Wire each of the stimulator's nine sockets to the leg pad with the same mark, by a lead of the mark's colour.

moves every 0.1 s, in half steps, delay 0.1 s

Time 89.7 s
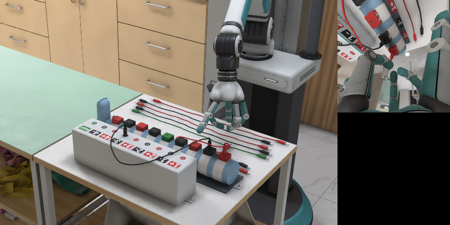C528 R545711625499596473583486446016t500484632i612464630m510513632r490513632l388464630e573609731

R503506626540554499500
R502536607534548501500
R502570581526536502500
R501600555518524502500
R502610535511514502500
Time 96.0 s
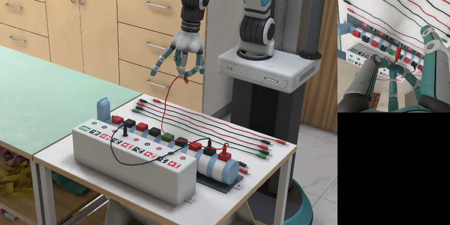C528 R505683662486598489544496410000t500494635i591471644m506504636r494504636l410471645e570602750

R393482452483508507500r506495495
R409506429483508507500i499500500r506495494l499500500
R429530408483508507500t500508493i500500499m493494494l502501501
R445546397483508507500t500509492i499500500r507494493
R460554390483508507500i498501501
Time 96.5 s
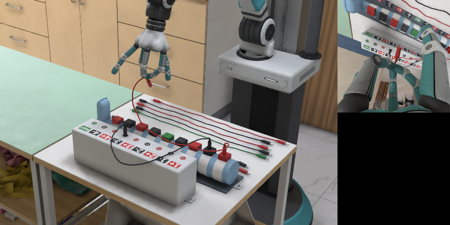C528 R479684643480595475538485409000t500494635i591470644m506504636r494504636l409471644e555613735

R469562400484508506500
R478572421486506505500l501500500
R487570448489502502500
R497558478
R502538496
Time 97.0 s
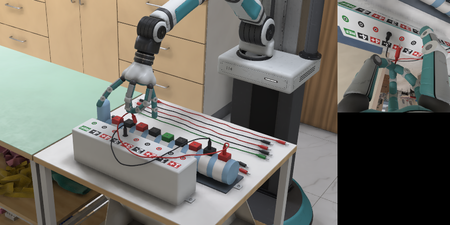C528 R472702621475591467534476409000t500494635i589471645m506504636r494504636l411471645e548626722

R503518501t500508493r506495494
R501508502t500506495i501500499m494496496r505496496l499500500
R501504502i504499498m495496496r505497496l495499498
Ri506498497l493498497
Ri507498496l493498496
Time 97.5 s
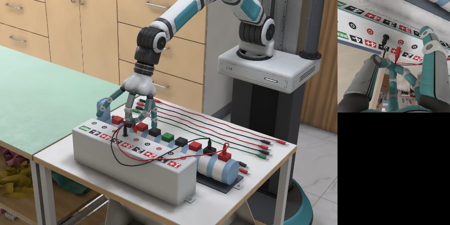C528 R472707621475591466534476409000t500494635i591471644m506504636r494504637l408470644e547627722

Ri506498497l495498497
hold
Rl498499499
Ri501500499
hold
R499500503
R500504500
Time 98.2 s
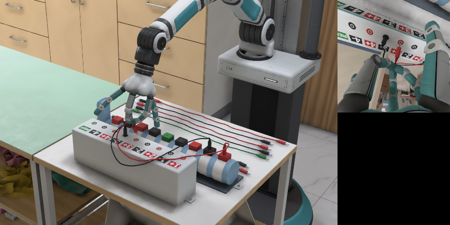C528 R472707621475591466534476409000t500493635i598468640m506504636r494505637l401468640e547627722

R499508498
R499508496498502501500
R499508496
R498508497
R497508495
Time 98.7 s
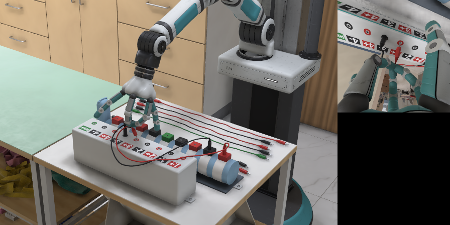C528 R472709620474591466534475409000t500493635i599468640m506504636r494505637l401468640e547628720

R497508495
R499508496
R499504498
R499502503
hold
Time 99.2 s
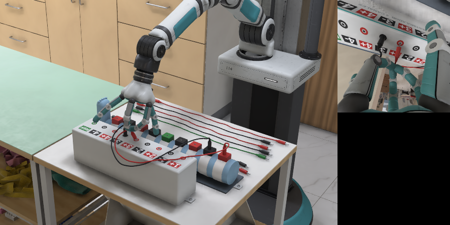C528 R471711618474590466534475409000t500494635i599468640m506504636r494505637l401468640e546630719

R502498506
R506498508i499500500r505496495
R509496513t500507494i498500502m494495495l502501501
R510494518i495501503r506495494l504501502
R511494519t500508493i495502503l505501503
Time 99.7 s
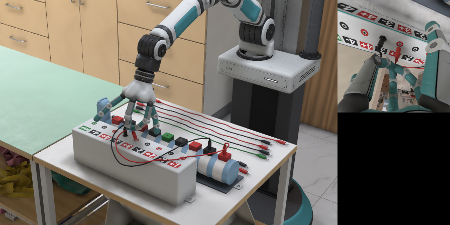C528 R472711620474590466534475409000t500494635i598468640m506504636r494504636l402468641e547627721

R511496519m493494494r507494494l505502503
R509498513i495502502r506495494l505502503
R503498508t500507494i496501502m494495495
R501500504r506496495
Rt500506495i502499499m495496496r505497496l499499499
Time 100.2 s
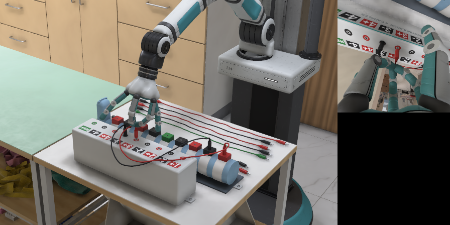C528 R474710623474590466534475409000t500494635i591471644m506504636r494504636l409470644e549625723

Ri505498498l496499497
R499502503t500507494m494495495r506496495l496499498
R497512499t500508493i501500500r506495494l499500500
R496520498i497501501m493494494r507494493l502501501
R497524499t500509492i497501501m493493493l504501502
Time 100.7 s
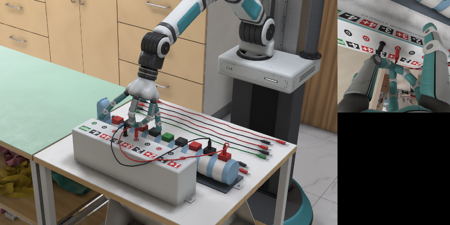C528 R474712622474591466534475409000t500494635i595469643m505504636r494504636l406470643e548626722

R499524503t500508493i497501501m493494494
R499526503t500509492i497501501m493493493l502501501
R499528503t500510492m492492493r508493492l502501501
R499532503
R501532502
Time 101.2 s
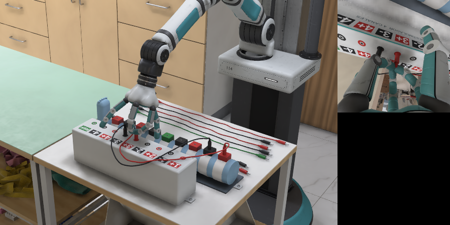C528 R474717622474590466534475409000t500494634i590471645m505505636r494504636l410471645e547627721

R501530502
R501530502t500509493
hold
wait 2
R501518502t500511491i502499500m491490492r509491491l499499499
R501506502t500514488i504499499m489488489r511489488l497499498
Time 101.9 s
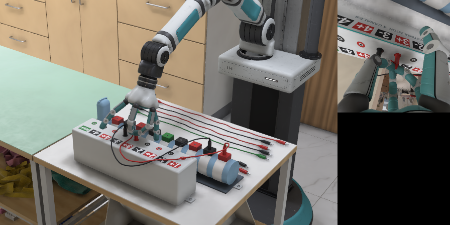C528 R474717622474590465534475409000t500495633i589471645m505505635r494504636l410471645e547628721

R501496502t500508491i508497496m493493492r508494491l492497496
R501488502t500496496i513496492m500502495r501503495l487496492
R501482502t500488499i517494488m505510498r496510497l484495489
R502480503t500487500i515495488m505511498r495510498
R502482503t500488502i510497491m505510500l490497493
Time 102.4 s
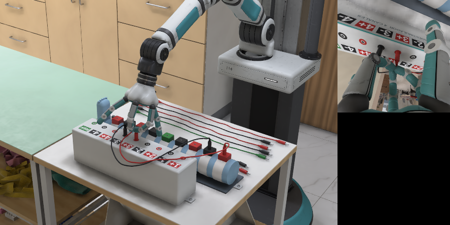C528 R474714622475591466534475409008t500488631i605466636m508509632r492509632l397467636e548626722

R499484503t500495501m503504501
R498484501t500499501m501501501l496498496
R499480503t500501500i501500499l498499498
R499470503
R499458503t500502500i501500500m499498500r501499501
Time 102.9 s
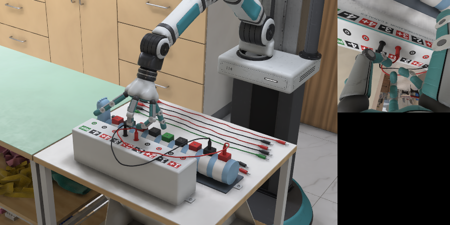C528 R474710622475591466534475409022t500481633i612464629m511515633r489514632l390464632e549625723

R499454503t500502499m499498499r501499500
R503454505t500506497i498500502m497496497r503496497l501500500
R517446508501504497500t500501499i499500501m499499499r501499499l498500498
R535442513500510493500t500500501m500500501r500501501l497499497
R565464521501520487500r499502502l496499496
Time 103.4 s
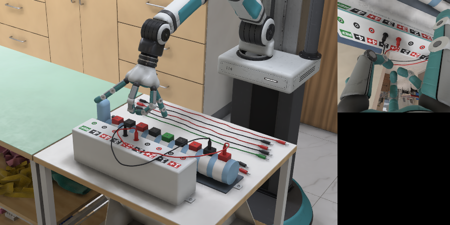C528 R476697623475591467531475408015t500484631i612464630m509513631r491512631l391465633e552620726

R591494531503528483500
R608514536505532482500l496499496
R617522537505534479500l496499496
R618526536505536479500l496499496
R617528537507536481500
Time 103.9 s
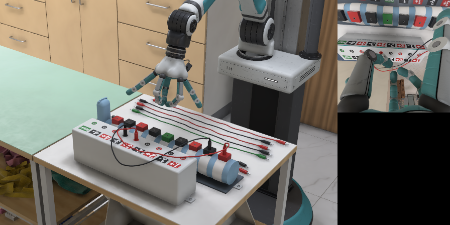C528 R504698631482595476500475403018t500483633i613463629m510513633r490514633l390464632e565610733

R615534538508536483500l496498496
R612540538508536483500
R607552534506534484500
R602564533507532486500l499500499
R598572531508530487500
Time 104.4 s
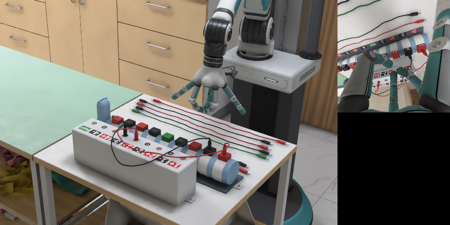C528 R535710641490599486465484408018t500483633i613463629m510513633r490514633l386463628e574606737

R595574530508530487500
R596576532509530489500
R593576531508530490500
R587574528506528491500l498499498
R574568525507524493500
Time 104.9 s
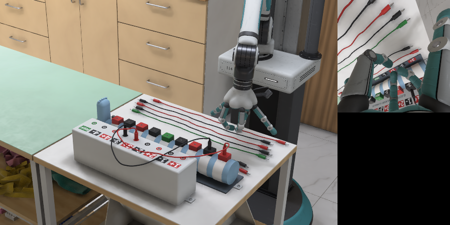C528 R562731649497600496439495421018t500483633i613463629m510513633r490514633l389464631e580608731

R551552519506516494500
R528536513502510496500l499500499
R510520508
R502508503
R500502500
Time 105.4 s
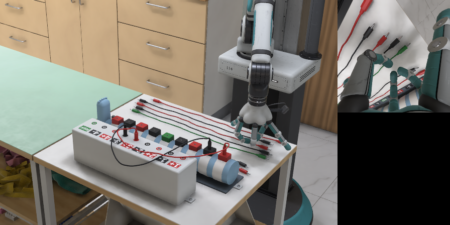C528 R572743652499600500430500429018t500483633i613463629m510513633r490514633l388464630e581611727

hold
Rl498499498
hold
hold
R498510504500494500500l499500499
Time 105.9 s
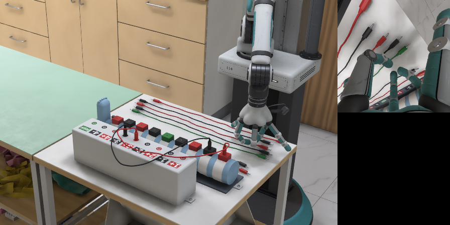C528 R572743652500600500430500429018t500483633i613463629m510513633r490514633l387463629e581611727

R498522504500490500500
R498528504499490498500
R498528504499492498500
R499526503
R499526503
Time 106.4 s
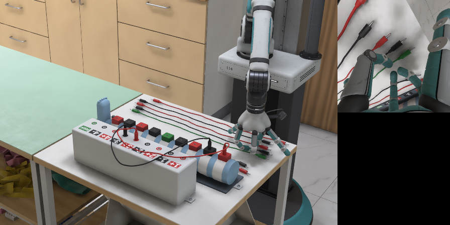C528 R571750652500600500435500424018t500483633i613463629m510513633r490514633l388464630e580614723

R499520503500500500500
R499512503
R499506503
R501502502
hold
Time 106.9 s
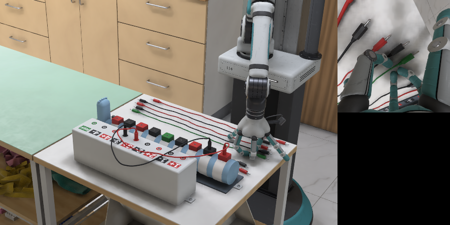C528 R571754652500600500435500424018t500483633i613463629m510513633r490514633l388464630e580616720

hold
Rt500502500m499498500r501498500
Rt500505500m497496500r503496500
Rt500505500
Rt500505500m497496500r503496500
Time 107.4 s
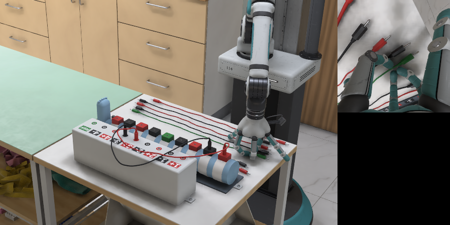C528 R571754652500600500436500424010t500487633i613463629m508511633r492511633l388464630e580616720

Rt500505500m497496500r503496500
Rt500505500m497496500r503496500
Rt500505500m496495500r504496500
R499500503t500505500m495495502r505495501
Rt500506499m495494500r505494500
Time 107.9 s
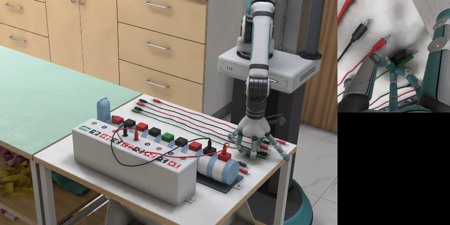C528 R571754652500600500435500424001t500492634i613463629m506506635r493507635l388464630e580616720

Rt500501498m497498498r506494499
Rt500504496m496497497r504497497
Rt500506495i499500501m495495496r505495496l501500500
Rt500509494i496501504m494494496r506495495l504501503
Rt500510493i494502506m493493495r507494494l507502506
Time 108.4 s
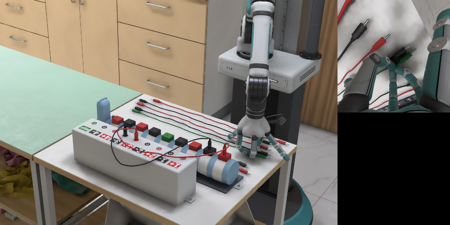C528 R571754652500600499435500424000t500492635i612464630m505505636r494505636l391465633e580616721

Ri493502506l506502505
R501496504i493502506l504501503
R499488506i494502505l504501503
R497476507i496502503l503501502
R494464509i497501502
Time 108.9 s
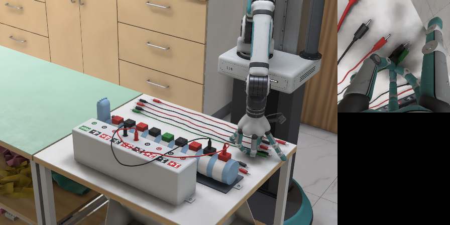C528 R571751652500600500436500424000t500492635i602467639m505505636r494505636l400468640e580614722

R488454511
R483454514i497501502l499499499
R488470511i497501502
Ri497501502l497499498
hold
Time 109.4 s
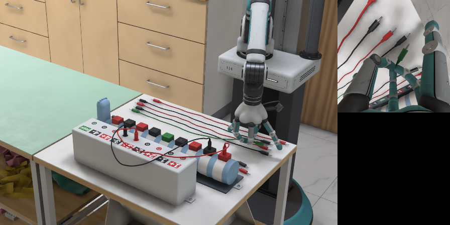C528 R568743654500600500435500424000t500492635i598468641m505505636r494505636l404468642e580610728

hold
Ri499500501
R499494503t500508493
R499478503t500508494m494495495r506495495
R495458503498498501500t500507494i503499498
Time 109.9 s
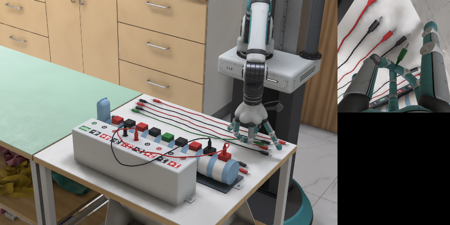C528 R569741654500600500436500424000t500492635i597468642m505505636r494505636l402468641e580610729

R482428502495490503500m495495496l498499498
R467406505493482504500t500506495i504499497r505496495l497499498
R448398506488474508500i504499497m495496496l496499497
R431398505483466511500l495498496
R422402502483458514500i504499497l495499496
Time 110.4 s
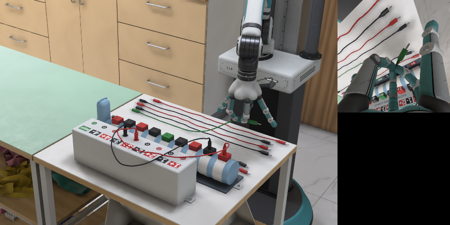C528 R557717654495599490452489413000t500492635i599468641m505505636r494505636l401468640e580602746

R415412495482454517500i505498496
R405430484481450522500
R397444476480446528500r505496496l495498496
R391454470481442532500
R387460468481442537500i505499496l494498496
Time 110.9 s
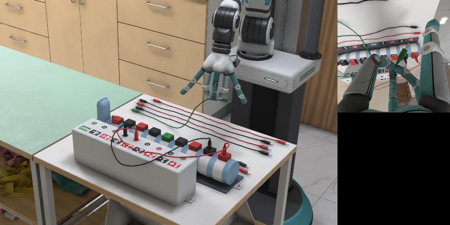C528 R530699649485593468504468405000t500492635i600467640m505505636r494505636l400468640e578599754

R391464470482446538500
R397466473484450540500
R407474476487456538500
R416486479489462537500
R427504482491468533500
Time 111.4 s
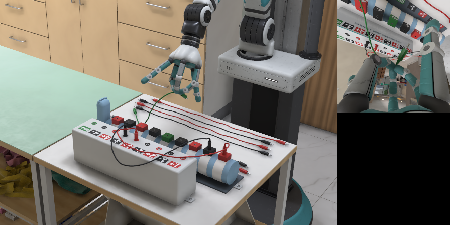C528 R503691640474580446556467424000t500492635i601467639m505505636r494505636l395466636e572601752

R446538488493478526500
R467572494494486516500
R486594500497494507500
R497596502499498503500
R502572503
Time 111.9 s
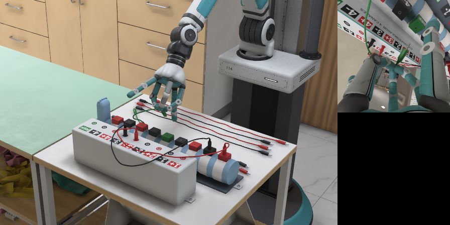C528 R494710638471575440568473432000t500492635i601467639m505505636r494505636l395466636e563606743

R501544504
R501520504
R501510502
R501504502
hold
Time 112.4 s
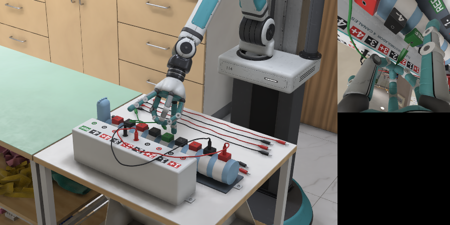C528 R494717638470574440568473432000t500492635i601467639m505505636r494505636l395466636e561608740

hold
hold
hold
hold
R502502499502500499500
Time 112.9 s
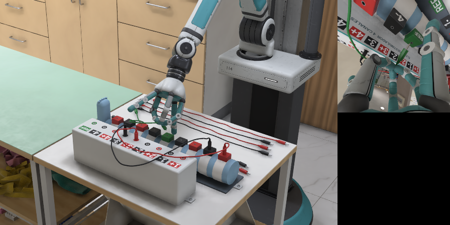C528 R494717638470574440568473432000t500492635i601467639m505505636r494505636l395466636e561608740

R501506494505502497500
R502510492505502497500
R500508493505502497500
R501508494
R500506493
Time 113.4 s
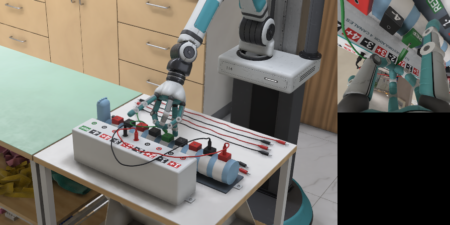C528 R495720635472578444567474430000t500492635i601467639m505505636r494505636l395466636e560610737

R500506493
R501506494
R501506497
R499506498
R499504503
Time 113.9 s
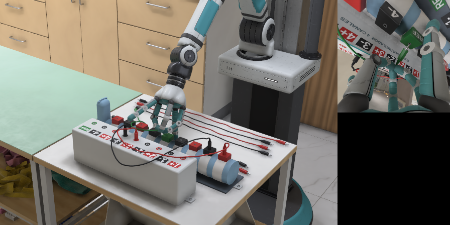C528 R495722634472578444567474430000t500492635i601467639m505505636r494505636l395466636e559611735

R502502506
R502496511
R505492514502500499500
R507488517508498494500
R508488519514498493500
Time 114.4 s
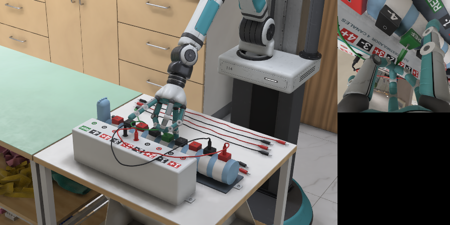C528 R496721635473579445567475430000t500492635i601467639m505505636r494505636l395466636e560610737

R507490522518500490500
R508492523519502489500
R508496523522502490500
R507498522520500491500
R504500517
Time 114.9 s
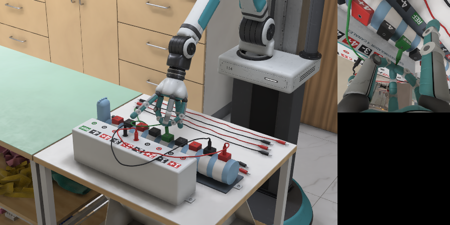C528 R498719641480590461565482426000t500492635i601467639m505505636r494505636l395466636e561610737

R501500509503500498500
hold
hold
hold
R502512503r506495495
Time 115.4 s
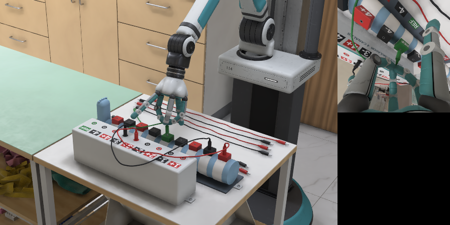C528 R498719642481590462564482426000t500492635i601467639m505505636r494505636l395466636e561610737

R504524502t500509493i504499497m494494494r507494493l501500501
R504530502t500510492i502499499m493493493r508492492l503501502
R501530502i500499500l504501503
R501532504i499500500
R501534504i498501501l501500501
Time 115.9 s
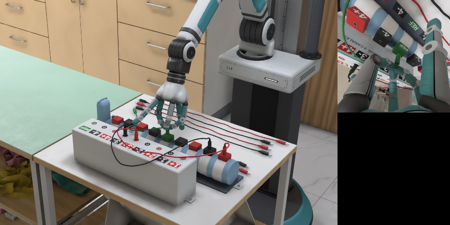C528 R499724641481590462564482426000t500493634i601467639m505505635r494505636l400468640e559611735

R503536505
R503536505i495502503
R503538505i494502503
Ri494502503
Ri495501503
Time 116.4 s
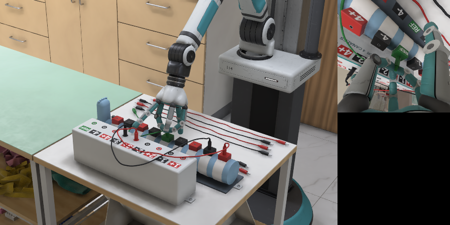C528 R498726642480590461564482426000t500494633i594470643m505506634r494505635l400467640e559612734

Ri495501502
hold
hold
R503520505t500514488i502499499m490487490r511488488l499500499
R503508505t500517485i504499498m488484487r513485485l498499498
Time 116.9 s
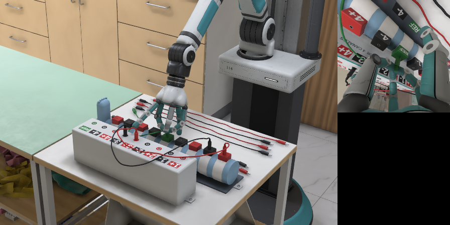C528 R498726642480590461564482426000t500494633i590471645m505506634r494505635l400467640e559612734

R502498503t500511489i509497496m492490490r509491489l495498496
R502488503t500498496i516495490m500501496r501501495l491497493
R502482503t500489499i516495489m506509499r496509498l490497492
R502478503t500488500i515496488m507511499r495510498l492497493
R501478504t500488501i509497492m507510500r495510500
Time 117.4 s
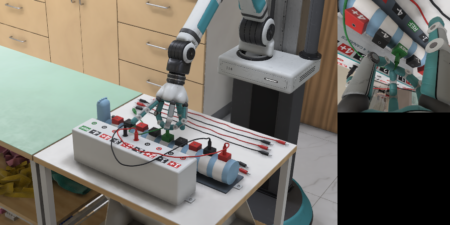C528 R499723642481591462564482425012t500485632i608465634m508511632r491511632l390464632e560610736

R499486503t500495501m503505500r497505500l497499497
R498488501t500499500m501501500r499502500
R498482501t500502500
R499468503m499499500r500499500
R499458503r501499500
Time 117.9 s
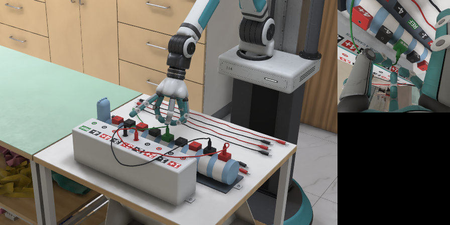C528 R499718642481591462564482426022t500481633i612463629m511515632r489516632l387463629e561609738

R499456503t500502499
R498456508502498499500t500506496i498501502m497496497r503496497l504502503
R492450527506492501500t500501500i501500500m500499500r500499500l500501500
R481450551511484505500t500504498i498501502m498497498r502497498l502501502
R468468582516476506500t500498503i501500499m500501502r499501502l498499498
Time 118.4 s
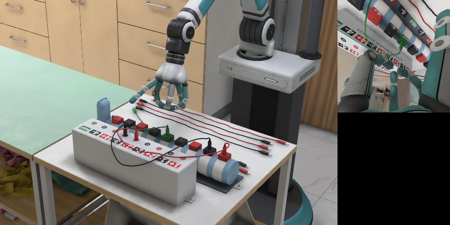C528 R497705647482592465569487429016t500485631i613463629m510513631r490513631l389464630e564605744

R459490607522468507500
R453502621523464506500t500497502
R453506623523462506500
R454508625525462505500
R455508622527462504500
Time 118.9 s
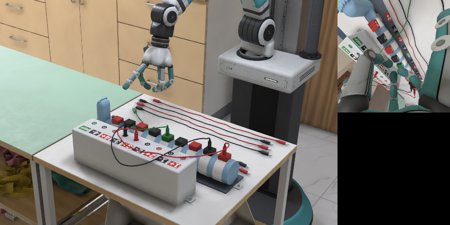C528 R485705679486597479589503455018t500483633i613464629m509514633r490514633l388463629e564602754

R455512622526462502500
R457520618523462502500
R461540603519466499500
R467564590516472499500
R473586571514478500500
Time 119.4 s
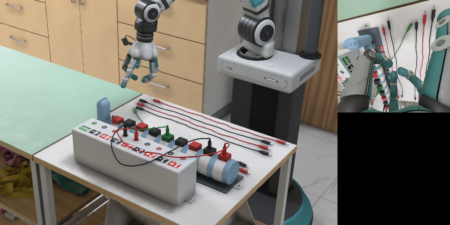C528 R474715709491599494599509488018t500483633i613463629m509514633r490514633l388463629e558603758

R481594554512484499500
R489576534507490500500
R493548519503494501500
R498524508
R502512503
